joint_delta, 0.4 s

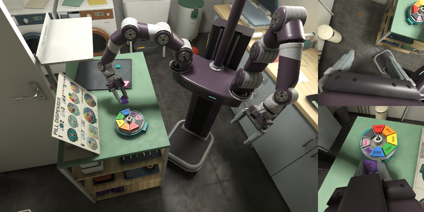R joints 52 49 18 83 -141 -65 26, 377 -390 112, 20 67 -71, 96 -28 0, 37. L joints 32 2 -2 136 37 43 82, 350 258 308, 33 -28 -90, -64 -77 1, 94. Torso joints 795. Base. Camera 912 164 1009, -54 -30 -79, -54 84 4

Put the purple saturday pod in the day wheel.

R414514489480434458471490 B500500500
